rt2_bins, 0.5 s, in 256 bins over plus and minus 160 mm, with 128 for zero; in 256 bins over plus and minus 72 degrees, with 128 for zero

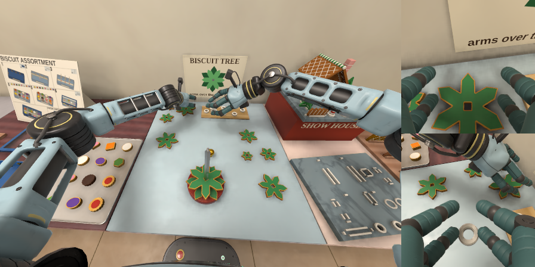R 572 -21 146, 20 77 -60, 97 -24 1, 18, tips 19 -17 131, 19 17 131, -19 19 132, -19 -19 132. L 739 114 54, 79 -13 -60, -16 -99 0, 73, tips 19 45 131, 19 -44 131, -19 -45 131, -19 45 131. Base. Head 3 47. Camera 134 4 458, 68 4 -73, 5 -100 0

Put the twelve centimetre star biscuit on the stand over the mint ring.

0 46 135 177 128 128 152 212 128 128 128 128 128 128 128 126 127 128 129 127 128 128 128 128 128 128 89 128 128 128 128 128 128 128 128 128 128 128 128 128 128 128 128 128
